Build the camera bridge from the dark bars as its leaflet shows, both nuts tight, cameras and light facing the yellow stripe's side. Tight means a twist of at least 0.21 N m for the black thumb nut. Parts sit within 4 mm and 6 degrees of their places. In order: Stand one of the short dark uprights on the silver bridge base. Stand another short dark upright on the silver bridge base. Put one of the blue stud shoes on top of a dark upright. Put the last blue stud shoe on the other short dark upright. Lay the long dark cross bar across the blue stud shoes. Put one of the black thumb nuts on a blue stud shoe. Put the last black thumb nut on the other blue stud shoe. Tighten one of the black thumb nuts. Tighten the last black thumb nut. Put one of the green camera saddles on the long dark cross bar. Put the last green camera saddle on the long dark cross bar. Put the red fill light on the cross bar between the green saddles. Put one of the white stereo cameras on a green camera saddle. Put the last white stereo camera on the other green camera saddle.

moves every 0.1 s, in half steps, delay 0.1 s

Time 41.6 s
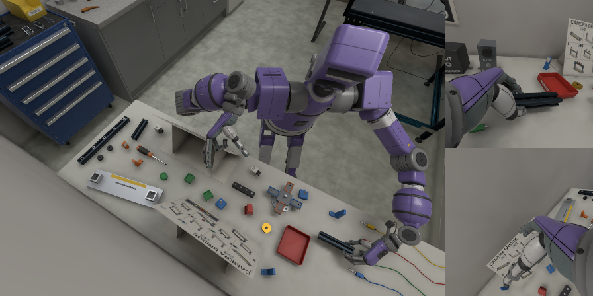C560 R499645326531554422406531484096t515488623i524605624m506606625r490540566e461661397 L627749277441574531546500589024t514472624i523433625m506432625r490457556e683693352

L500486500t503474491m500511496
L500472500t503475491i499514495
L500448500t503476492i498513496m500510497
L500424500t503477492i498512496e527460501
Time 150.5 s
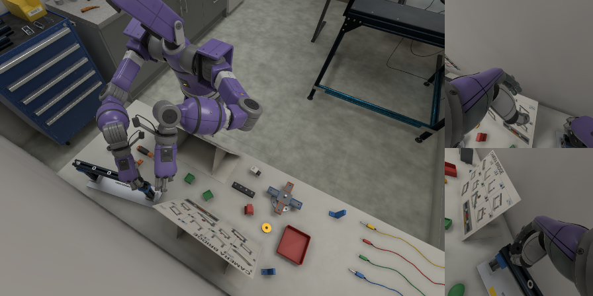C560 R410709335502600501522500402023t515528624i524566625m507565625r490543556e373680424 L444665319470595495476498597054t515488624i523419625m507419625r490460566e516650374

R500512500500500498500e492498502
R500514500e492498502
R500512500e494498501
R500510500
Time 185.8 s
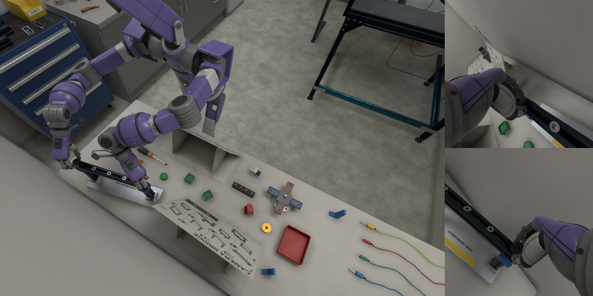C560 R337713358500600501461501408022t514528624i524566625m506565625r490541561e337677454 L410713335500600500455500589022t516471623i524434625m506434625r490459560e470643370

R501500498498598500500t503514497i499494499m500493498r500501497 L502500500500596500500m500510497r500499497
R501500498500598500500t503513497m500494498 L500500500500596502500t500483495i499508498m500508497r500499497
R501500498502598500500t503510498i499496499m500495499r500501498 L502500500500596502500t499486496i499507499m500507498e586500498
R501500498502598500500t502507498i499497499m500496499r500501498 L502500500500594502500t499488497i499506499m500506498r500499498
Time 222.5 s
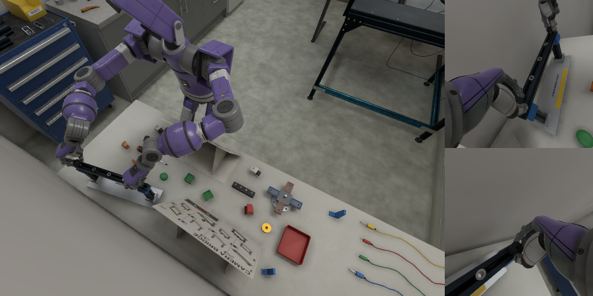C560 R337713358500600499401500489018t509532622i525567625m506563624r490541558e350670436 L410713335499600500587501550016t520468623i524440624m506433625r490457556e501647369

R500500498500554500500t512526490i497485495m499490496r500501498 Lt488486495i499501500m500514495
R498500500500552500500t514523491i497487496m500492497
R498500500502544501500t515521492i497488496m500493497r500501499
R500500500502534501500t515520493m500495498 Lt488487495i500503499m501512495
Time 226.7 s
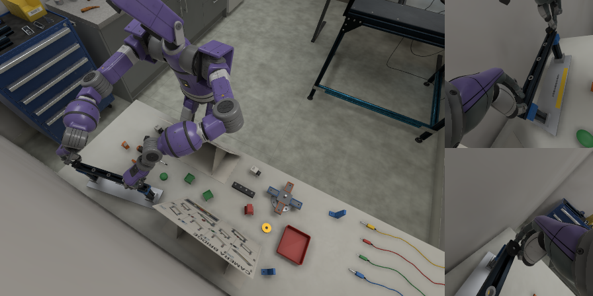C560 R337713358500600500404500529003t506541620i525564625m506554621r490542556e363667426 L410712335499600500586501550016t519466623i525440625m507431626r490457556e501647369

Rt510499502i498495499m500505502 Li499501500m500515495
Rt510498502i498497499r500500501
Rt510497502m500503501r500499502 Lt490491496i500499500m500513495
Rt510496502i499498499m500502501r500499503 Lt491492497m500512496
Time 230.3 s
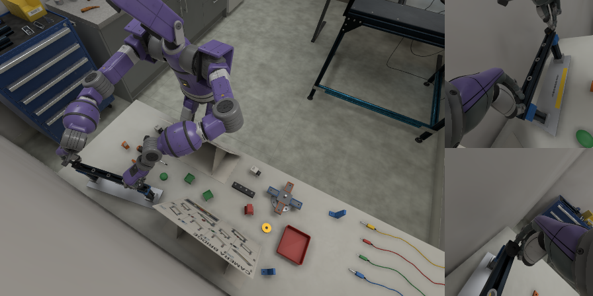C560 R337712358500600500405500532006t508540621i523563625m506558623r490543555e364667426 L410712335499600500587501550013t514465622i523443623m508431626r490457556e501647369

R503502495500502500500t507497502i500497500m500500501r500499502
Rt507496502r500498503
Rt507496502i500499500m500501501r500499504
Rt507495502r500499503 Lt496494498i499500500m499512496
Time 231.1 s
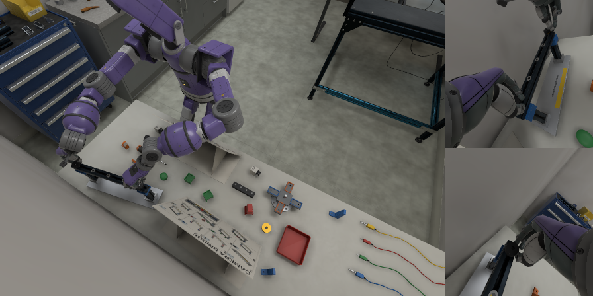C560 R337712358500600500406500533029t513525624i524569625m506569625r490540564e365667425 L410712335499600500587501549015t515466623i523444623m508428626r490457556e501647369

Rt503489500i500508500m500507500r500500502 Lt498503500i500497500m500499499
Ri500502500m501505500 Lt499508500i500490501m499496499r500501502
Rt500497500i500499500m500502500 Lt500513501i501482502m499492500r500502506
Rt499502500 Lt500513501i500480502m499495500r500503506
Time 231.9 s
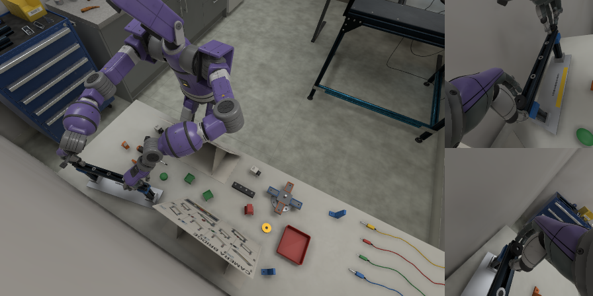C560 R337713358500600500406500534043t515518624i524575625m506576625r490540566e365667425 L411712334500600500587500550044t515482624i524421626m507423625r490460565e501647369

hold
Li500501500
hold
Rt500499500i500502500m500502500 Lt500502500i500498500m500498500
R500494500 L500496500i500498500
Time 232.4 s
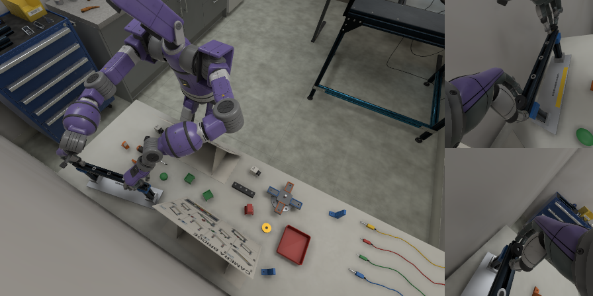C560 R337713358500600500406500534044t515517624i524576625m506577625r490540566e365667425 L411713334500600500587500550044t515482624i523423625m507424625r490460566e501647369

R500486502 L500488500
R499472502 L502474500
R493460506498500500500t500497500i500502500m500502500 L504460499t500502500i500499500m500499500e505478505
R481456521497498503500t500495500i500504500m500504500 L509442496500504500500t500504500i500496500m500496500
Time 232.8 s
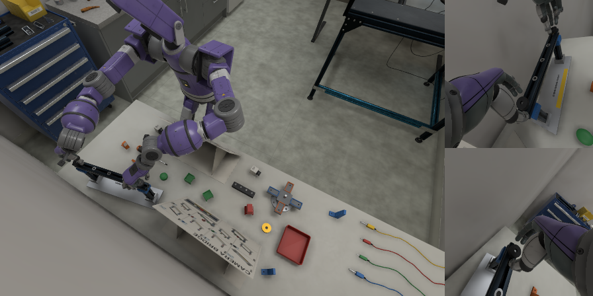C560 R336706359499600499406500533048t515515624i524578625m506579625r490540566e363664426 L411706334500600500587500550047t515484624i523422625m507422625r490460566e502644370

R467458541493496506500 L517428494500508500500
R448470563490494509500 L529418486500514500500
R432478581486494512500e397512597 L542406479500520500500
R423488592485492514500 L555404473500524500500
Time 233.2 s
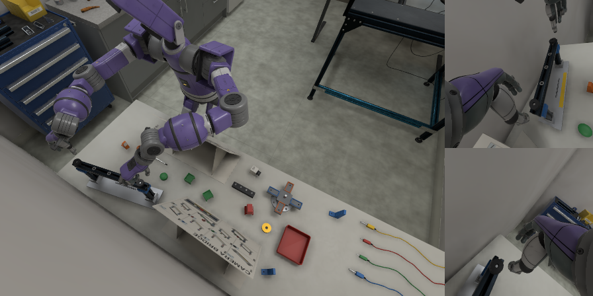C560 R324699373491599490405495529054t515512624i524581625m506581625r490540566e345666441 L419687331500600500592501539053t515487624i523419625m507419625r490460566e507640372

R421494595485492512500 L561408472500528498500
R421500593485492512500 L566418469501530498500e510488508
R421506593485492512500e444508628 L574424465502532500500e503486505
R426512589486492512500e458504624 L574436465500534500500e496490501
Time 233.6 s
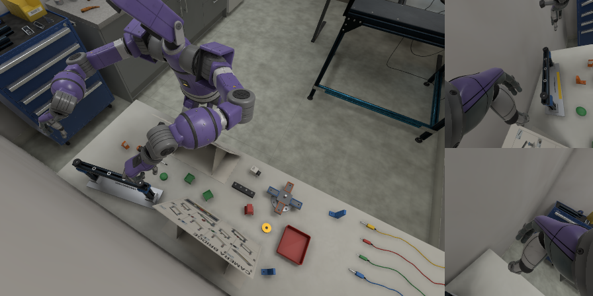C560 R308700391484596479404489525054t515512624i524581625m506581625r490540566e329669468 L432671324500600500598500520053t515487624i523419625m507419625r490460566e511638374

R437510576488494509500e475500610 L566454469500532500500e487492499
R452512556491496506500 L553476474501524498500
R469506533493496504500 L534488481500516498500
R486504516 L516500490
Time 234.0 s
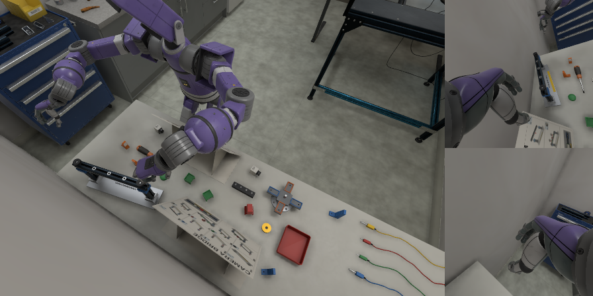C560 R298701403480593471403486521054t515512624i524581625m506581625r490540566e325669487 L444664319499600500600501501053t515487624i523419625m507419625r490460566e508637373

R495500505
hold
hold
R500500500
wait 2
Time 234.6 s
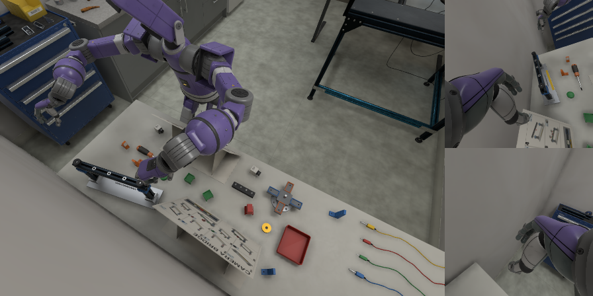C560 R297701404480593470403486521054t515512624i524581625m506581625r490540566e325669488 L444664319500600500600500501053t515487624i523419625m507419625r490460566e508637373

R498500500
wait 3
B500501500
B500504500
B500509500
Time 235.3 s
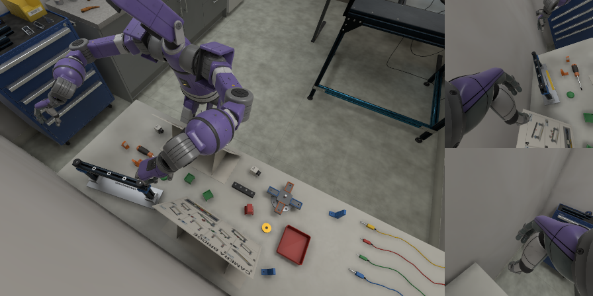C560 R297702404480593470403486521054t515512624i524581625m506581625r490540566e326669487 L444664319500600499600500501053t515487624i523419625m507419625r490460566e509637373

B500514500
R503498497500500502500 B500518500
B500523500
B500527500
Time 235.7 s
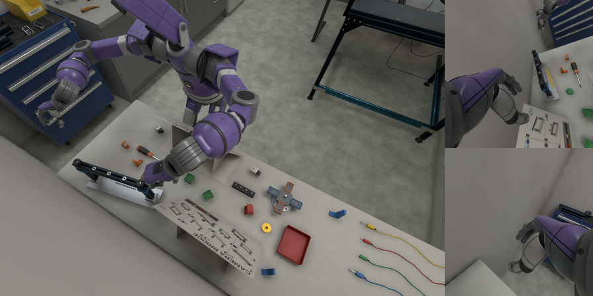C560 R304701400479593470403485521054t515512624i524581625m506581625r490540566e332669483 L451664315500600499600500501053t515487624i523419625m507419625r490460566e515637369

B500531500
B500533500
B500535500
B500536500
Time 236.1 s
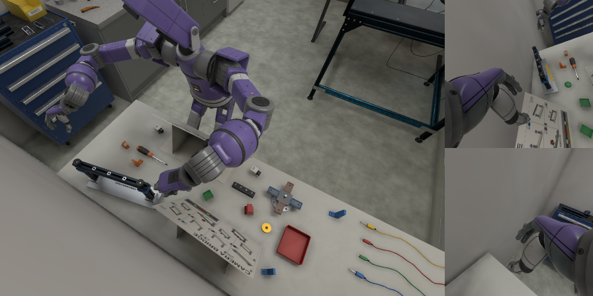C560 R316701393479593470403485521054t515512624i524581625m506581625r490540566e344669476 L463664308500600500600500501053t515487624i523419625m507419625r490460566e527637362

B500537500
L502500500 B500537500
B500535500
B500533500
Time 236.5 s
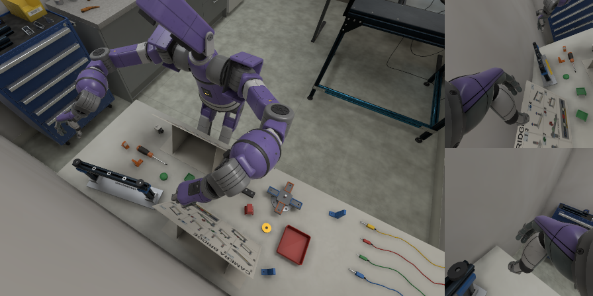C560 R330701384479593471403485521054t515512624i524581625m506581625r490540566e358669468 L478664300500600500600500501053t515487624i523419625m507419625r490460566e541637354

B500531500
B500529500
B500525500
B500521500
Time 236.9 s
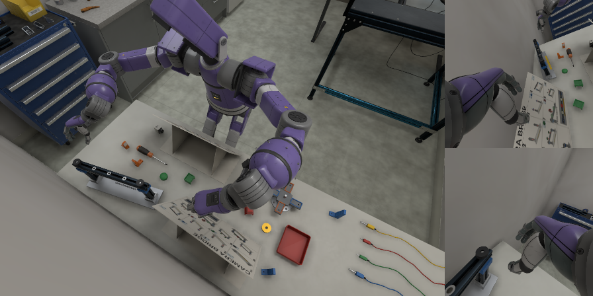C560 R341701378479593471403485521054t515512624i524581625m506581625r490540566e369669462 L489664293500600500600500501053t515487624i523419625m507419625r490460566e552637348

B500516500
B500512500
B500507500
hold
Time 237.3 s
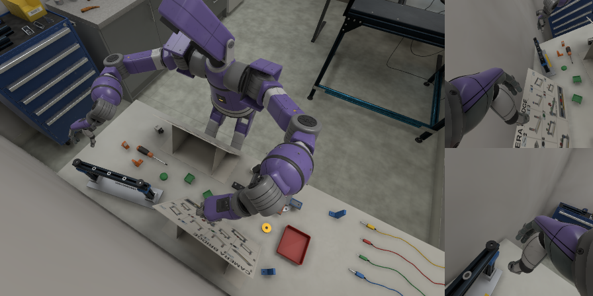C560 R346701375479593471404485521054t515512624i524581625m506581625r490540566e374669459 L494664290500600500600500501053t515487624i523419625m507419625r490460566e557637345

hold
hold
hold
hold
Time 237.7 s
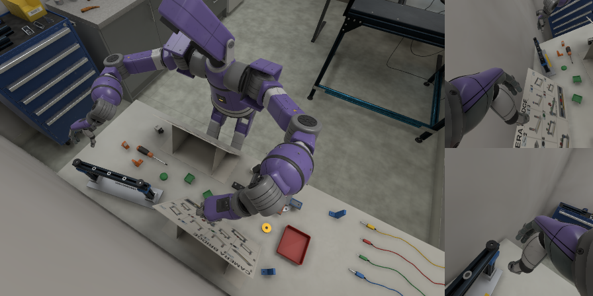C560 R346701376479593470403485521054t515512624i524581625m506581625r490540566e374669459 L493664291500600500600500501053t515487624i523419625m507419625r490460566e557637345

hold
hold
R502490500500498500500 L496508509502496500500t500501500i500499500m500499500
R505476497500494500500 L493520520504492501500t500505500i500495500m500495500
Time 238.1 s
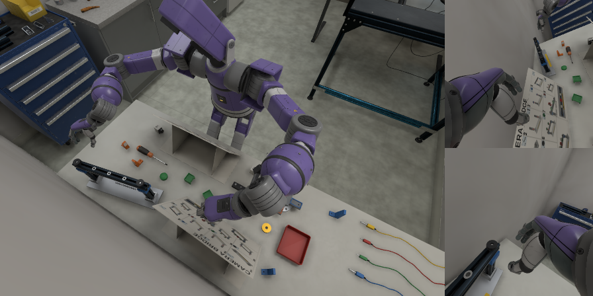C560 R346700375479593470403485520054t515512624i524581625m506581625r490540566e374669459 L492665292500600501600500503054t515488624i523418625m507418625r490460566e558637345

R513454493500490500500 L489540538509486502500m500496500
R518436491500484500500 L487560553513480501500i500497500
R526420487500478500500 L483576562515478502500
R530408482500472500500 L480590567517476504500e547530515
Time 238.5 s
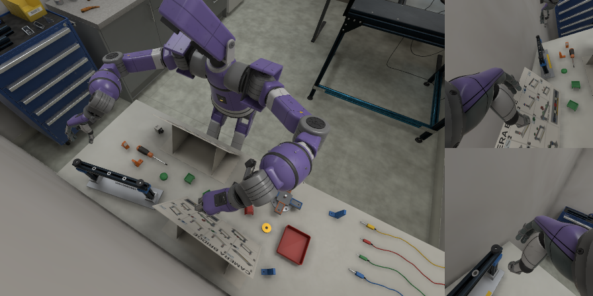C560 R351685373483593468401485507054t515512624i524581625m506581625r490540566e373665459 L489679304498599510598500517062t515492624i523414625m507415625r490460566e568643348

R538404478500466500500 L482598565516476504500e544526518
R542412477500462500500 L484602560514478505500
R540430477500464500500 L485604555514480505500
R536446478500466500500 L485610553514482505500
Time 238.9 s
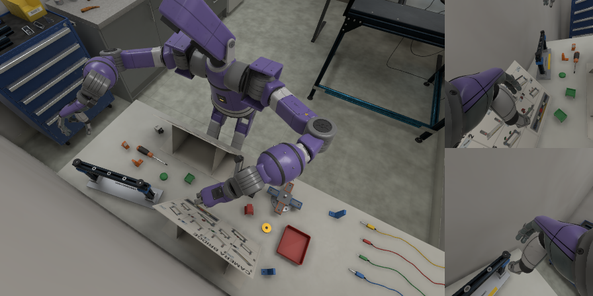C560 R359669368491593465403485483054t515512624i524581625m506582625r490540566e373659458 L486699316494598519595500532062t515492624i524414625m507415625r490460566e575649351

R527464483500474500500 L486608549512482505500
R516482490500484498500 L488612549512482505500e504528501
R507492496e499490504 L487610547510484506500
R502498500500498500500e499492504 L489612544507484504500
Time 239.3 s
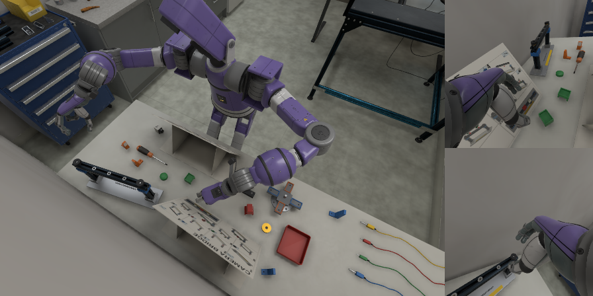C560 R363664366497593464406485470054t515512624i524581625m506582625r490540566e373657457 L482723327488596526590500544062t515492624i523414625m507415625r490460566e577656351

R500500500 L489598538507486504500
L492586533507490504500
L495562522505492503500
L497538513
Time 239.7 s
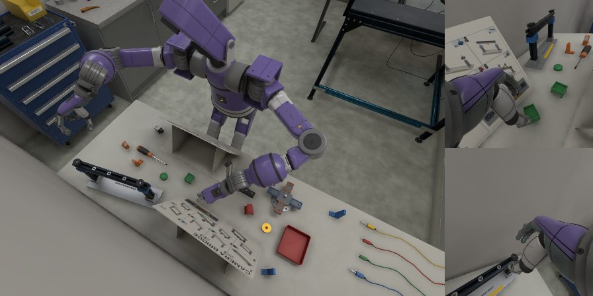C560 R363664366496593464406485470054t515512624i524581625m506582625r490540566e373656457 L480741334483594529586500551062t515492624i523414625m507415625r490460566e574662349

L498516507
L500506502500498500500
hold
hold
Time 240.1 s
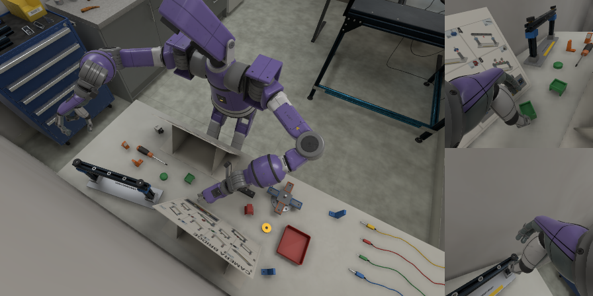C560 R363664366496593464406485470054t515512624i524581625m506582625r490540566e373656457 L480744335482594529585500553062t515492624i523414625m507415625r490460566e573663349

hold
hold
L500498498
L498498499
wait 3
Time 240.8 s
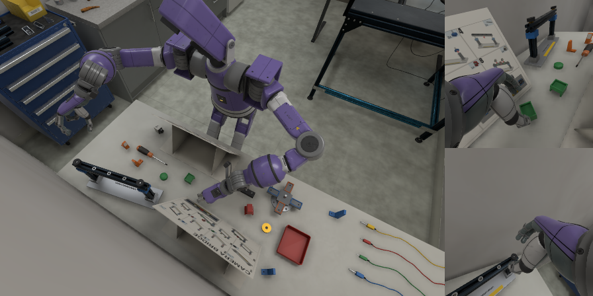C560 R363664366496593464406485470054t515512624i524581625m506582625r490540566e373656457 L480743335482594529585500553062t515492624i523414625m507415625r490460566e573663349

L500506502t500497500i500501500m500501500
L499514504t501490500i500504500m500504500r500500499
L497528505t500497500i500501500m500501500r500500501
L498538507t500490499i500505500m500505499r500500499
L498544507t500503500i500501500m499500500r500500501e484516494
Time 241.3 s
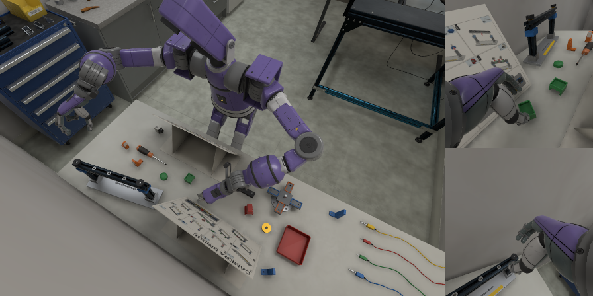C560 R363664366496593464406485470054t515512624i524581625m506582625r490540566e373656457 L479748336482594529585500552054t515486624i523417625m507417625r490460566e571666348

L498546507e482518494
L497538505m500498500e486518495
L499528504t500503500i500499500e491516498
L499518502498500500500
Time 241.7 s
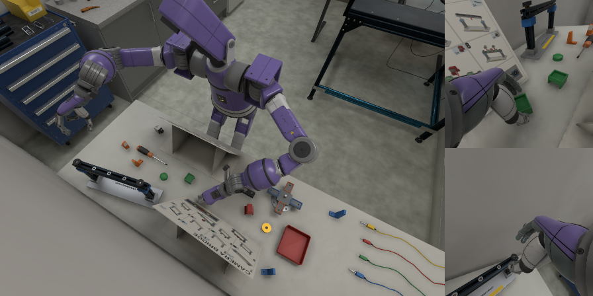C560 R363664366496593464406485470054t515512624i524581625m506582625r490540566e373656457 L479757337482594530585500552056t515488624i524418625m506417625r490460566e568670347

L498510500
hold
hold
hold
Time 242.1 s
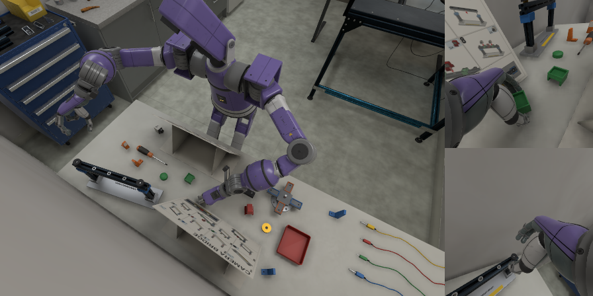C560 R363664366496593464406485470054t515512624i524581625m506582625r490540566e373656457 L479758337482594529585500552057t515489624i524417625m506417625r490460566e568671348

Lt500494500i500506500m500505500
Lt500488500i500511500m500511500
Lt500488500i500512500m500512500
Lt500495500i500502500m500502500
Lt501483496i499507498m500506498r500500498
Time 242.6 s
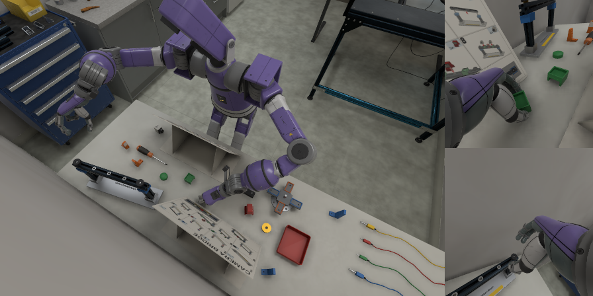C560 R363664366496593464406485470054t515512624i524581625m506582625r490540566e373656457 L479758337482594529585500552038t515480624i524427626m506427625r490460566e568671348

Lt503467489i498515496m499513495r500500497
Lt504460484i498521494m499519493r500500497
Lt504463485r500500497
L500498500t504462485i498523494m500521493r500500497
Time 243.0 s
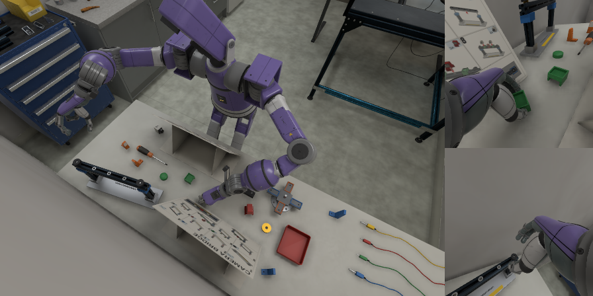C560 R363664366496593464406485470054t515512624i524581625m506582625r490540566e373656457 L479758337482594529585500553034t515476624i523427625m506426625r490460563e568671348

L500492500t504465487i498522494m500519493r500500497
L500482500t503469489i498519495m499517494r500500497
L500470500t503473491i499515496m499513496r500499497
L500462498t502478494i499512497m499511497r500499497
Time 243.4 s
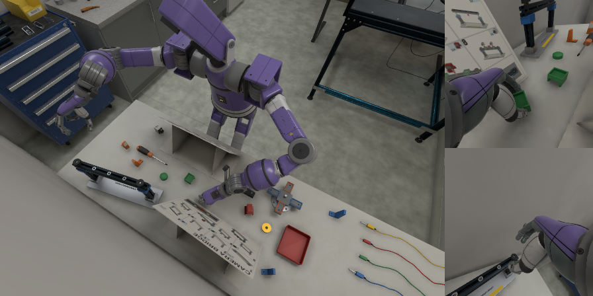C560 R363664366496593464406485470054t515512624i524581625m506582625r490540566e373656457 L479755337482594529585500553035t515477624i523428625m506427625r490459559e569669348

L500460500t502481495i499511498m500509498
L500468500t502483496i499509498r500499498
L500480500t502484496m500508498
L500488500t502482496i499510498m499509497r500498499
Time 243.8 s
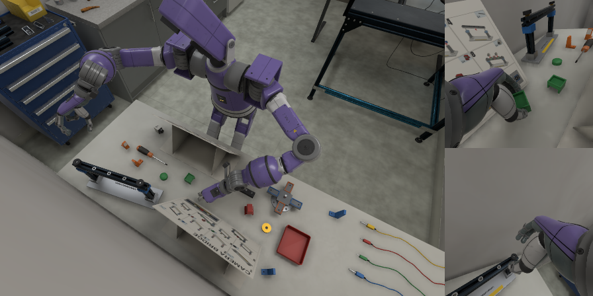C560 R363664366496593464406485470054t515512624i524581625m506582625r490540566e373656457 L479748337482594529585500553036t515478624i524428625m507427625r490458556e572666349

Lt502479495i499512498m499510497
Lt502475493i499513497m499512496
Lt502474493i499514497
hold
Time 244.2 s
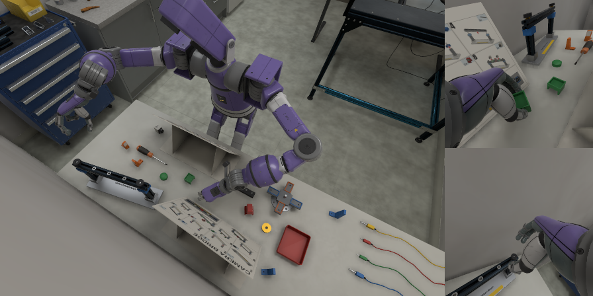C560 R363664366496593464406485470054t515512624i524581625m506582625r490540566e373656457 L479747337482594529585500553035t515478624i524428625m506427625r490457556e572666349

L496496501t502475493i498513497
L488488501500498500500t502476493m500511497
L471474501500494500500
L453458502500488500500t502477494i499512497
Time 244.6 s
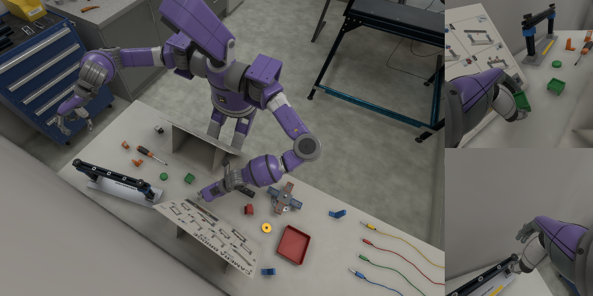C560 R363664366496593464406485470054t515512624i524581625m506582625r490540566e373656457 L477746337482594529584500554035t515478624i523428625m506427625r490457556e571665348

R498500500 L435442502500484500500e466492482
L420432504500482500500e453488477
L414426503500480500500t502478494m499510497e442488476
L414428503500478500500e434486476
